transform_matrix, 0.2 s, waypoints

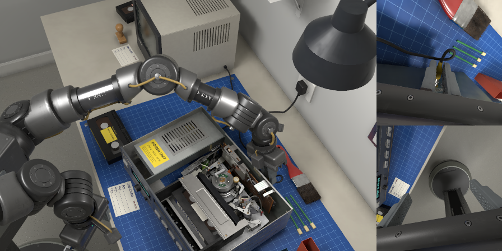R 383 56 253, 0 0 -100, 0 -100 0, 110. L 708 476 67, 31 -17 -93, 83 -43 36, 12. Camera 725 -225 1184, -22 56 -79, 93 37 0
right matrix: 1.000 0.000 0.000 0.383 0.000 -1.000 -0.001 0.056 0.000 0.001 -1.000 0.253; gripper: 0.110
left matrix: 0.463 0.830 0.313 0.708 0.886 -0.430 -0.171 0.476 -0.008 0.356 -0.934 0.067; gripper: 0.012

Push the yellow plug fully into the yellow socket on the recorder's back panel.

left matrix: 0.470 0.826 0.311 0.711 0.883 -0.437 -0.174 0.472 -0.008 0.356 -0.934 0.069; gripper: 0.000
